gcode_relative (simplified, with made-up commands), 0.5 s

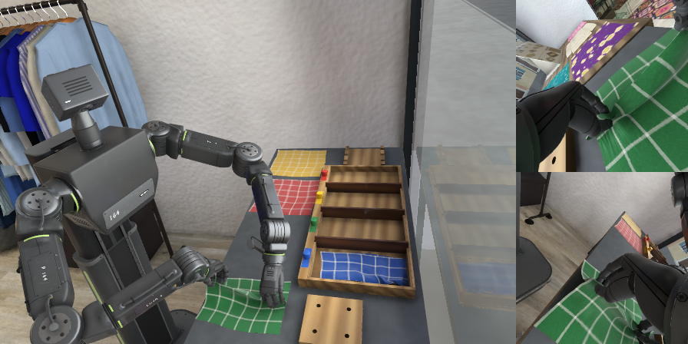R 381 -13 67, 0 0 -100, -25 97 0, 2, tips 13 39 102, 18 51 104, 3 55 105, -11 51 102, -23 52 92. L 544 28 21, 0 -1 -100, -24 97 -1, 1, tips 13 -27 104, 19 -38 104, 4 -43 104, -10 -38 103, -23 -40 92. Base. Camera 969 -535 844, -50 72 -49, 86 49 -15

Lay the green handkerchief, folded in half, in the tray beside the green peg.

T1 G91 G1 X-0.7 Y-0.4 Z7.9 A0.0 B0.0 C0.0 S0.5
T2 G91 G1 X1.8 Y1.4 Z24.7 A0.4 B-0.2 C0.1 S0.0
